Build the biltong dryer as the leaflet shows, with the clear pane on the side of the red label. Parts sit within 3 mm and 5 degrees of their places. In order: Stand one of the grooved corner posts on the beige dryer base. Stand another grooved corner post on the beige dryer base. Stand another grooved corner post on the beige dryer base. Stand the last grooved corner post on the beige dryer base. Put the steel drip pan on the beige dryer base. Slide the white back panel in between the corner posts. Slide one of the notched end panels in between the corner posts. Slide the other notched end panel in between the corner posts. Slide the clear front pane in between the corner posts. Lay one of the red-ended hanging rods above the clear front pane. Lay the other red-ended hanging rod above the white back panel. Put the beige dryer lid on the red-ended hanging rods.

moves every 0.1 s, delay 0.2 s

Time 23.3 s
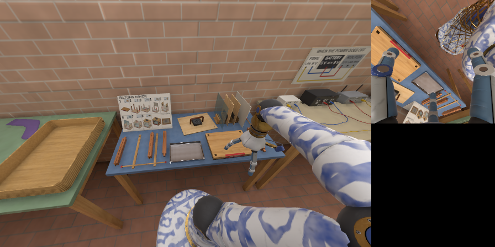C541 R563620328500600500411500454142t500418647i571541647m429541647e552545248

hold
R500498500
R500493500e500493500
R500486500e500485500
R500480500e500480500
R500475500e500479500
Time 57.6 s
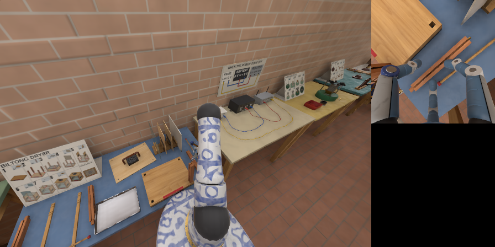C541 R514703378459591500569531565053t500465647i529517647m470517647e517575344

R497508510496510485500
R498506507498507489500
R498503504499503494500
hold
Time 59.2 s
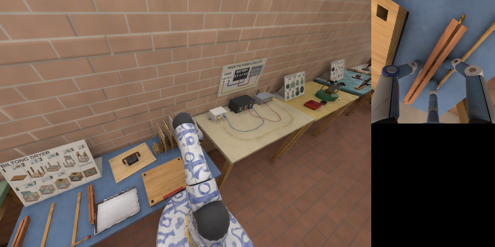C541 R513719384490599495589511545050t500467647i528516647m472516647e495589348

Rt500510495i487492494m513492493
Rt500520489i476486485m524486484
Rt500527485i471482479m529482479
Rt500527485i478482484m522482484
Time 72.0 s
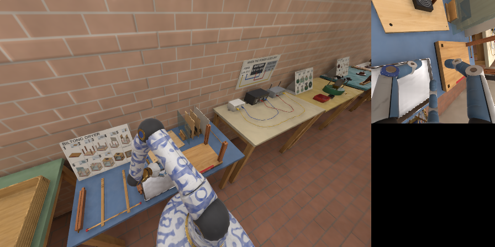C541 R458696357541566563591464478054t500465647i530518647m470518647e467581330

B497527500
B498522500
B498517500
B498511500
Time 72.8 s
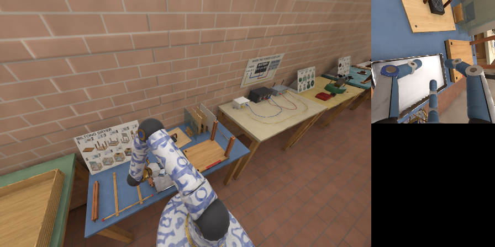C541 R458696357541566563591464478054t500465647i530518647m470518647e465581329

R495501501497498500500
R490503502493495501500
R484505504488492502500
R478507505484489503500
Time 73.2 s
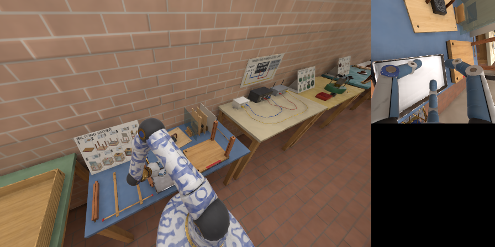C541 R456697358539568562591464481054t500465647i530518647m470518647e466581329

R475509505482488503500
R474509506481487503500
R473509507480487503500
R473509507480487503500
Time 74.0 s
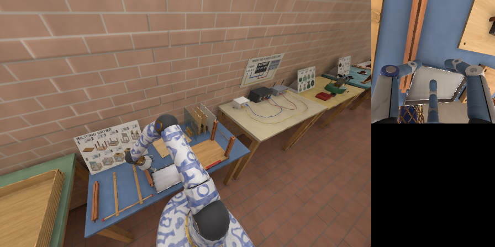C541 R433705362516595526591476533054t500465647i530518647m470518647e478584339

R482504506488491503500
R488503504492495502500
R494502501496497501500
hold
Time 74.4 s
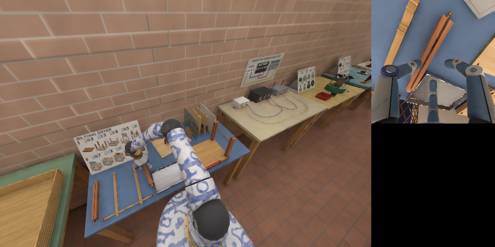C541 R424707365509599507586489550054t500465647i530518647m470518647e482596346

hold
hold
hold
hold
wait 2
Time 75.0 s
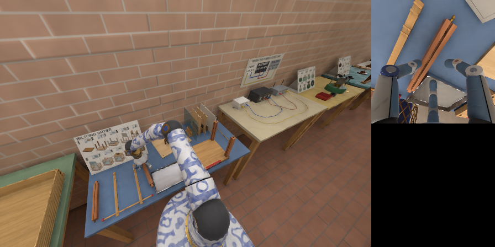C541 R423708365508600505585490552054t500465647i530518647m470518647e483598346

R499499500
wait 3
R499507500
R497514501
R497515501
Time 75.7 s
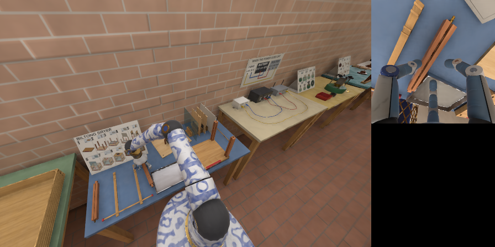C541 R422708365508600505585490552054t500465647i530518647m470518647e482598346

R499514500500500501500
R501513500
R501511500500500500500t500503500i498499500m503498500
R500507499t500508500i493496500m508495500
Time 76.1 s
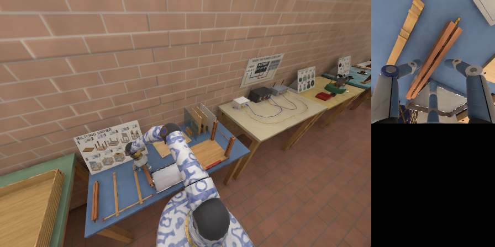C541 R421714365508600505585491552054t500465647i530518647m470518647e481603347

R500503500t500512500i490494500m511493500
Rt500511500i490494500m510494500
Rt500506498i492495497m509495496
R500500500t500516491i481488488m520487487
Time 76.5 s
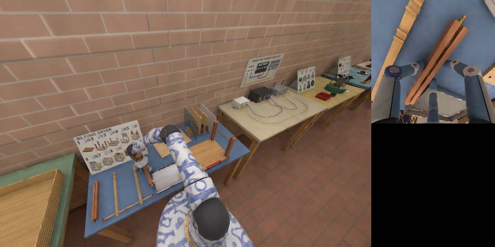C541 R422717365508600505585491552040t500473647i525514647m476514647e480606347

Rt500525485i473482480m528482479
Ri479484485m520484485
Rt500529484i487483490m513482489
Rt500531482i492484493m508483492
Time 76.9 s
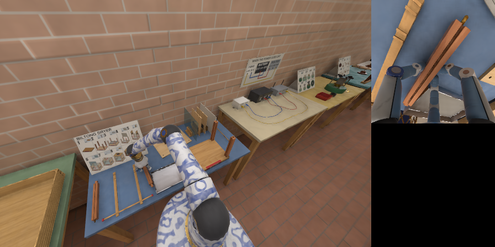C541 R422718365508600505585491552020t500475646i510511641m491511641e480606347

Ri492483493m508482492
Rt500528484i493482492m507481491
Ri495482493m506481492
R500498500t500527485i497482493m504481493
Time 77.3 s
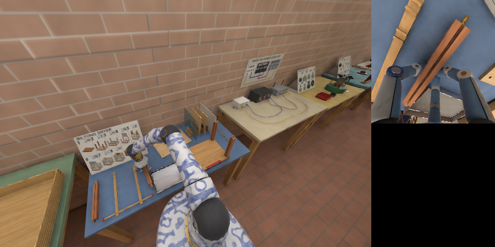C541 R422718365508600505585491552016t500475646i507510640m494510640e480606347

R500492500498500503500i498483494m503481494
R501485500496500506500i498483495m502482494
R502480501495500508500
R502479501494500509500t500529484i499483495m501481494
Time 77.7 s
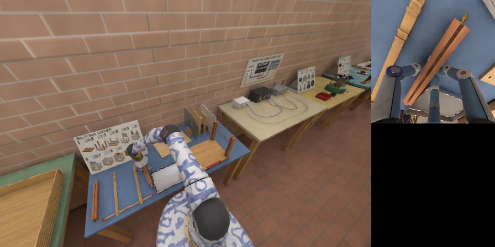C541 R422716365506600504585493552016t500473646i507509640m494508640e482605347

R502481501494500508500i500482495m500481494
R501485500496500506500i501482496
R500491500497500503500t500530483i502482496m499481495
R500497500499500501500
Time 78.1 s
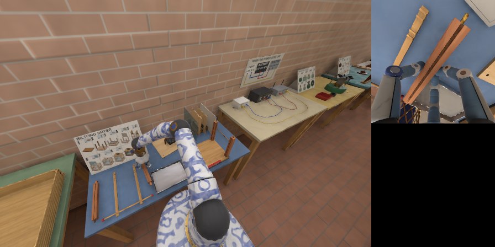C541 R422708365494600496585507552016t500473646i507508640m493508640e492600350

R500500500t500531482i502482496m498480495
hold
R502499501t500532482i503481496
R509494504504500503500
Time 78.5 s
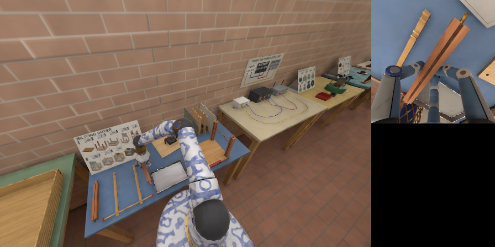C541 R422705365491599495585511552016t500472646i508507640m493507641e494599351

R519487507509501506500t500533481m499480494
R532480511515501509500
R539475515519501511500e528445483
R538475513518501510500
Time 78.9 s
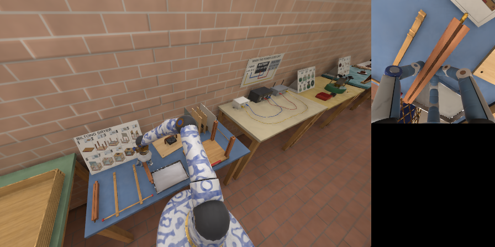C541 R426703367486599502585511552016t500472646i508507640m493507641e499593350

R534479511516501509500
R533481510515500509500
R539478512518500510500
R543473517522501513500
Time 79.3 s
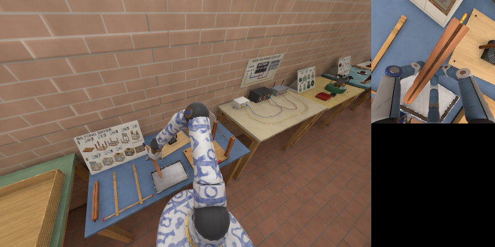C541 R442692374472591529584509554016t500472646i508507640m493507641e509571342

R543470519524501515500t500534480
R543471520524501515500
R544475522525501515500
R547481524525501515500e584561468
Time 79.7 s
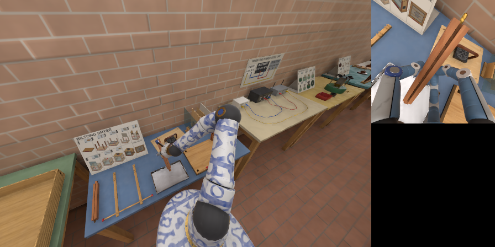C541 R460681381458573555583506555016t500472646i508507640m493507641e542576340

R549489527525502515500
R551496530525502515500
R549500528524502513500
R545502524521502510500m498480495
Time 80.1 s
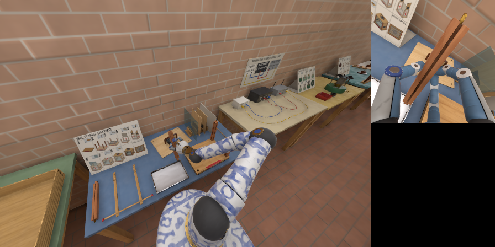C541 R481672391447539576583504556016t500472646i508507641m493507641e577598326

R531509517514501507500
R517515509508501503500
R506510504
R502503501501501501500
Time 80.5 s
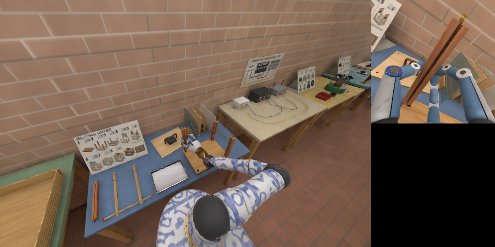C541 R499672401445508583584500555017t500472646i508507641m493507641e592630305

hold
hold
hold
R500503501501500500500
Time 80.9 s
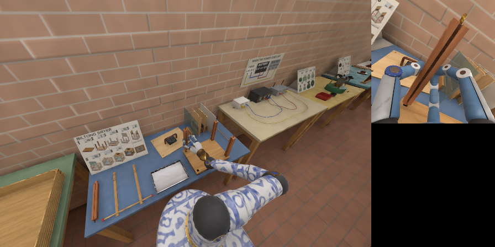C541 R501675402446505584584500554017t500472646i508507641m493507641e592636303

R501506501502501501500
R501507501502502501500
R501506501
hold
